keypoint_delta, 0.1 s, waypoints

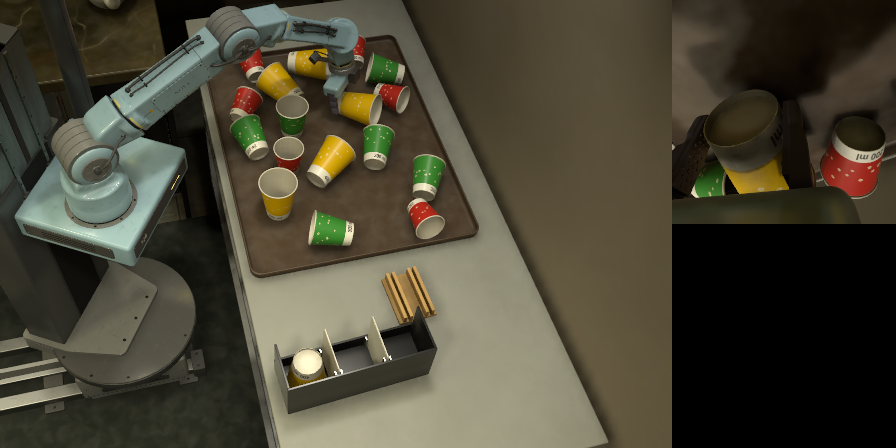R 101 1466 1459, 14 99 -6, 41 0 91, 58. Base. Camera 2335, 4 82 58, 100 -5 0

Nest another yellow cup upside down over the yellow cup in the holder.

R495391482514492484494503481 B499499500
